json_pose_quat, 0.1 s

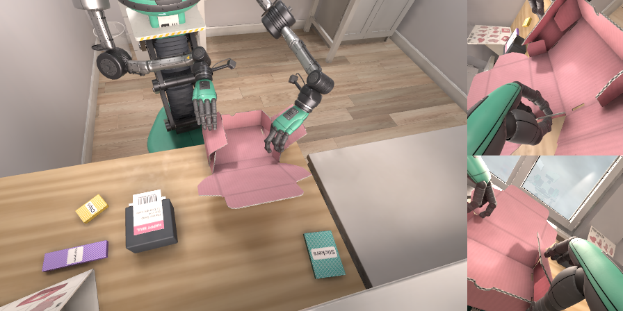R 476 25 835, 51 -8 -86, 82 -26 51, 91, tips 15 -7 125, 20 97 127, 4 100 125, -12 101 122, -28 100 105. L 632 214 822, 27 2 -96, -5 100 1, 17, tips 16 -48 120, 23 -61 123, 4 -100 125, -12 -71 122, -27 -72 109. Base. Camera 980 -136 1447, -48 24 -84, 37 93 5
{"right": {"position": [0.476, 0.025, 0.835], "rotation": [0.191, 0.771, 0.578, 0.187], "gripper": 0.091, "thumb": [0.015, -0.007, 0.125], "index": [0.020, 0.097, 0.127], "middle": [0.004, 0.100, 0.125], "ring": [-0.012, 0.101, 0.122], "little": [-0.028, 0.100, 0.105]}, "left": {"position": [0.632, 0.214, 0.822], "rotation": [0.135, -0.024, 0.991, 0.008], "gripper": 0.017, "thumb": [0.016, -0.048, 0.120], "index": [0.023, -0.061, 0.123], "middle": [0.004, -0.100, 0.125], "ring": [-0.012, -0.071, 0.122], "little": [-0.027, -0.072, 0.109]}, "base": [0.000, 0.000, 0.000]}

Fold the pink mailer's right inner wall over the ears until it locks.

{"right": {"position": [0.473, 0.023, 0.837], "rotation": [0.204, 0.769, 0.567, 0.214], "gripper": 0.090, "index": [0.021, 0.095, 0.127], "middle": [0.004, 0.101, 0.125], "little": [-0.028, 0.101, 0.105]}, "left": {"position": [0.615, 0.213, 0.812], "rotation": [0.131, -0.029, 0.990, 0.036], "gripper": 0.002, "thumb": [0.018, -0.061, 0.114], "index": [0.022, -0.053, 0.121], "ring": [-0.012, -0.070, 0.122]}}
